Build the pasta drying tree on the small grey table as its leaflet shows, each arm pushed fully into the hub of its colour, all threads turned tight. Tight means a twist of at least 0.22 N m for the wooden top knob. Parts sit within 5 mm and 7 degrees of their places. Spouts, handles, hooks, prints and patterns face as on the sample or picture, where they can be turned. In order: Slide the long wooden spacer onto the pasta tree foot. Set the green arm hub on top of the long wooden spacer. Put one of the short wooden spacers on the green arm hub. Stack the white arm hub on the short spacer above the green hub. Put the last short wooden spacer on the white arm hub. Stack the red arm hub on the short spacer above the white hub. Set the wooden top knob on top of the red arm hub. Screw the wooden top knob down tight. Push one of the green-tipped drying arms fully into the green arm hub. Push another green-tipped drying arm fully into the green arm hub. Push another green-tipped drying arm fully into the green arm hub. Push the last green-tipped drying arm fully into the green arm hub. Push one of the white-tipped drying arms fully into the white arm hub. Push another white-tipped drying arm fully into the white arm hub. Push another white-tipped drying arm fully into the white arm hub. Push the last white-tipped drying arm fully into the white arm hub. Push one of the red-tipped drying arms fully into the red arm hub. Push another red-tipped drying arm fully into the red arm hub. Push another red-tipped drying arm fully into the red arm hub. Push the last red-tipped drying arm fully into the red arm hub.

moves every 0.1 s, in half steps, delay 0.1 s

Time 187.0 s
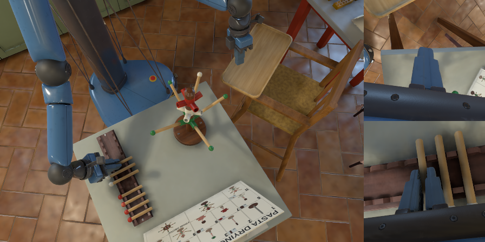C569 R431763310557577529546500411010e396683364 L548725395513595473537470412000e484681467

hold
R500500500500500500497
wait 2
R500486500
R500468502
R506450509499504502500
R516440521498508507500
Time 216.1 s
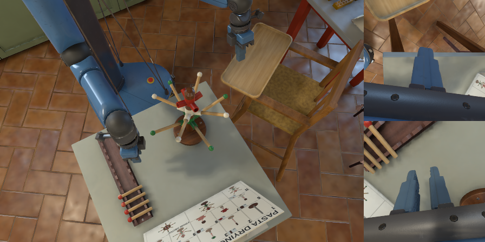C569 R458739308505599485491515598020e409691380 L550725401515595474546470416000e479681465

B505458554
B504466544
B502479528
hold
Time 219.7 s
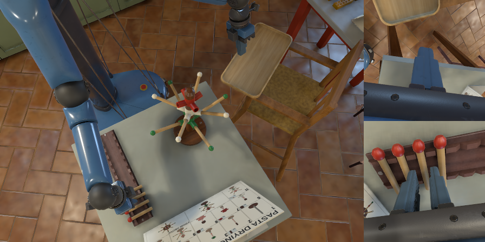C569 R447759277516598508455500589020e412685346 L551725406519595476556470423000e472681461

R500528500
R500522500
R500516500498500500489
R500510500
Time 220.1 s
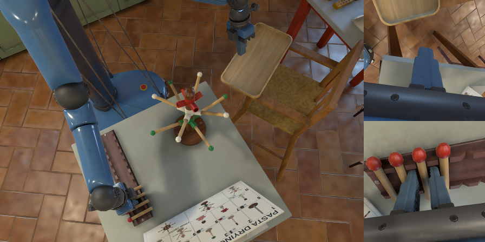C569 R447764276516598508455500589020e413684345 L551725406519595477556470423000e472681461

R500504500500500500500
R500500500
hold
hold
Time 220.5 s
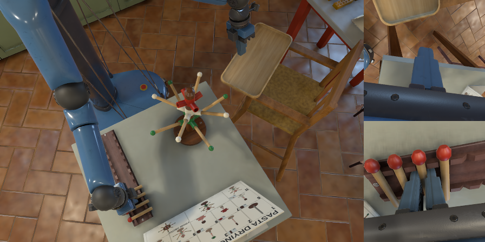C569 R447765277516598508455500589010e413684345 L551725406519595476556470423000e472681461

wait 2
R500486500
R500468502
R502448510496500499500
R509432520491498498500
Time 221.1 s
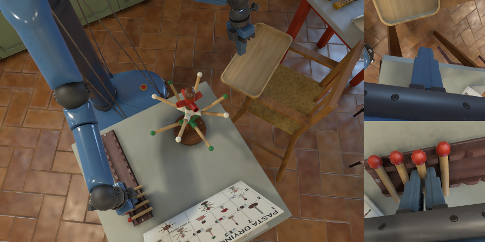C569 R447760277516599507455501589010e412686348 L551725406519595477556470423000e472681461

R518422537483496498500
R524418552477496498500
R526420560474496496500
R528422561472494497500
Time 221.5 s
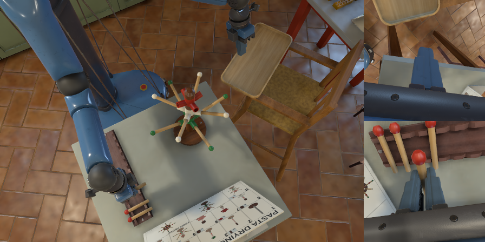C569 R451743285517598493453515587010e408692365 L551725406519595477556470423000e472681461

R530422562472494497500
R530424562472494495500
R531424564470494495500
R531424564470494497500
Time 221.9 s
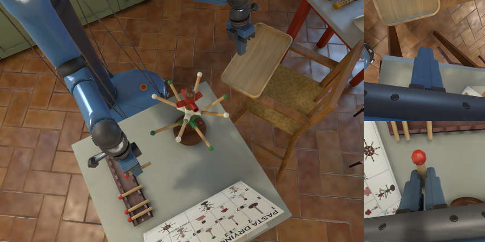C569 R458726299521594472450534579010e402694380 L551725406519595477556470423000e472681461

R533426566470494497500
R533426566470496497500
R535426565471496499500
R537430565471496499500
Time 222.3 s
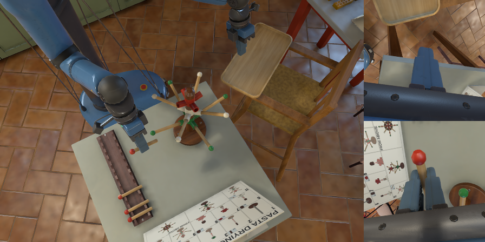C569 R465709313523585452448552568010e395694386 L551725406519595477556470423000e472681461

R537436565473496499500
R538442560477496498500
R538460550483496498500
R537478540487498499500
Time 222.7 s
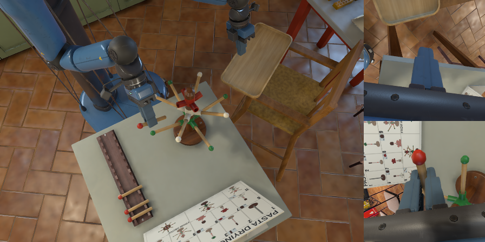C569 R474694328526573436446565553010e394694385 L551725406519595477556470423000e472681461

R529494526
R520502513
R512502505
hold
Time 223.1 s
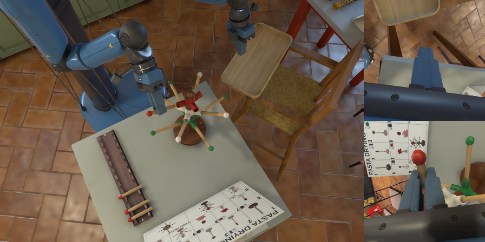C569 R479694332526571434446567552010e397694383 L551725406519595477556470423000e472681461

hold
hold
R502500501498498500495
R507502502498498500495
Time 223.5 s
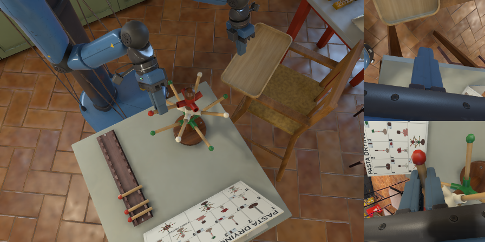C569 R480694332526571434446567551010e397694383 L551725406519595476556470423000e472681461

R512506505500500500495
R515506509
R517506510
R517506510
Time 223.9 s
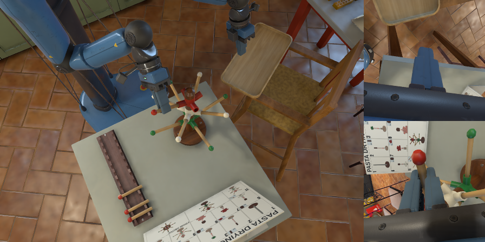C569 R482695334525571434446567551010e399694383 L551725406519595476556470423000e472681461

R519508510
R523510511
R526510512
R528510511
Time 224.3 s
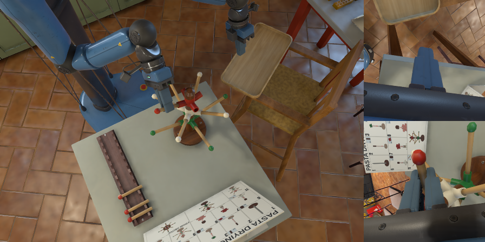C569 R485696335525571434446567551010e401694383 L550725406519595477556470423000e472681461

R526510512
R526510512
R526512512
hold
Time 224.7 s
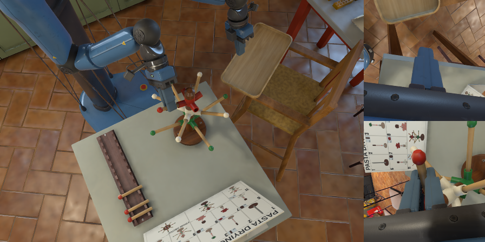C569 R486697336525570433447568551010e403694383 L549724406520595477556470423000e472681461

hold
R530512513
R533514514
R535514514
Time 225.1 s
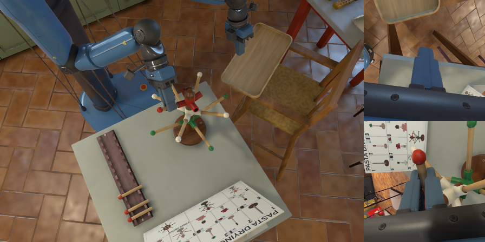C569 R486697336523570432447568551010e404694382 L549724406519595477556470423000e472681461

hold
hold
R528510511
R518506508504494499510
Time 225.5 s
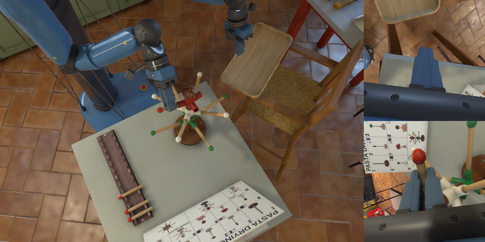C569 R486697336523570432447568551010e404694383 L549724406520595477556470423000e472681461

R511504503504494499500
R505500503
R505500503
hold
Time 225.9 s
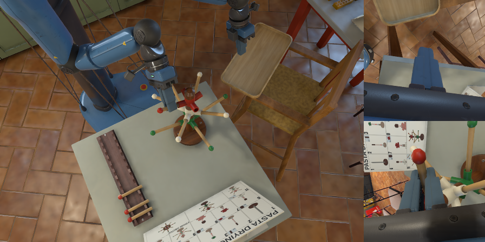C569 R487697336525571434446567551020e403694383 L551725407519595477557470423000e472681462

R500498502
R497496503
R494488510
R493480520
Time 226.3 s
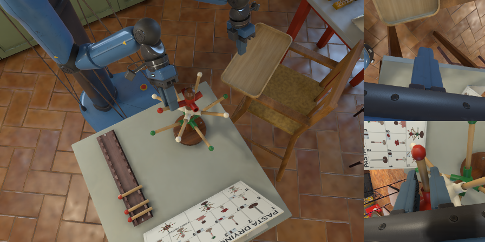C569 R486696337526571434446567551020e402694383 L551725406519595477556470423000e472681461

R486480533502500500500
R475486539504502501500
R461500533507504502500
R448514522509506504500
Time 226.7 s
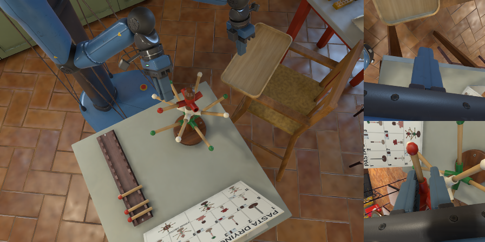C569 R481693344524573436446565554020e399694383 L551725406519595476556470423000e472681461

R440530499513506503500
R438542475516506504500
R438550452520506505500
R441554439522504505500
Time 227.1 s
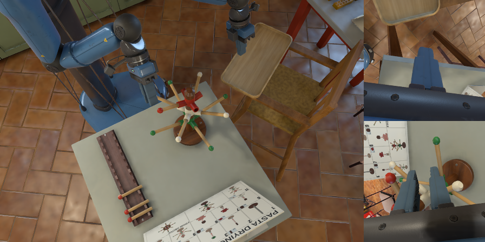C569 R467702340519581444447556564020e388693385 L551725406519595476556470423000e472681461

R447556431523504502500
R452558426523506502500
R456558425525506502500
R460558424527504501500
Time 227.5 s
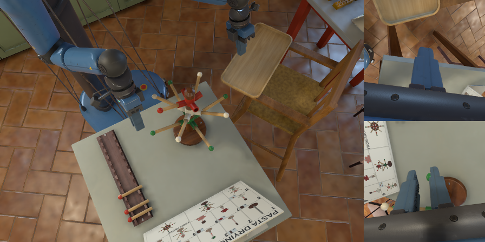C569 R456715324516590460449542575020e388693392 L551725406519595476556470423000e472681461

R467560420527504501500
R471562421527504501500
R476564422527504499500
R478564423527504499500
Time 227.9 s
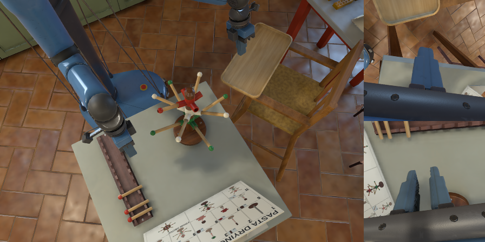C569 R450729307516597480451525584020e399694383 L551725406519595476556470423000e472681461

R481566424525502502500
R484566428525502502500
R485566432523504500500
R487564439518504499500
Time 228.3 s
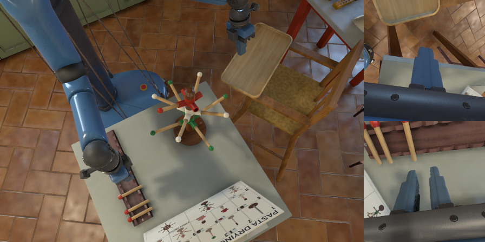C569 R446744291515599499453508588020e407692365 L551725406519595476556470423000e472681461

R489560455515502500500
R491550471510502499500
R494536485
R499524494500500502500
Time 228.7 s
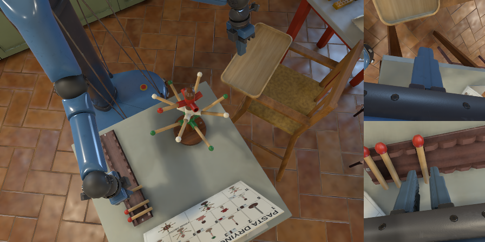C569 R444755283516598508454500589020e409689354 L551725406519595477556470423000e472681461

R500512500
R500502502500500500500
hold
hold
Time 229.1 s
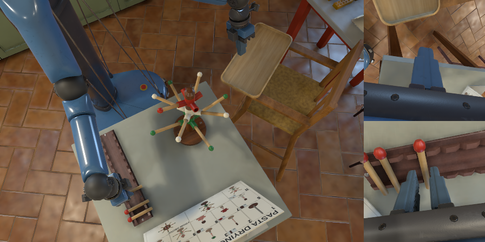C569 R444757283515598508454500589020e409688354 L551725406519595476556470423000e472681461

R500510500
R500520500
R500526500
R500526500
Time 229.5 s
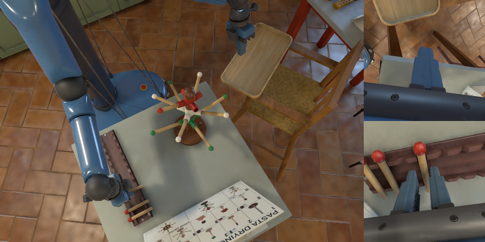C569 R444760283515598508454500589020e410688353 L551725406519595476556470423000e472681461

R500522500
R500516500500500500489
R500510500
hold
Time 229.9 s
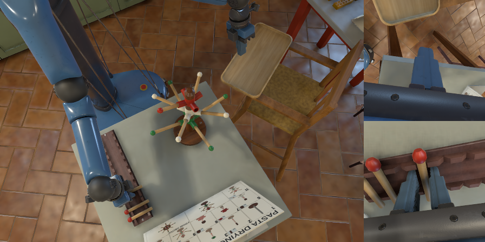C569 R444764283515598508454500589016e410688352 L551725406519595477556470423000e472681461

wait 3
R500500500500500500497
hold
hold
R500486500
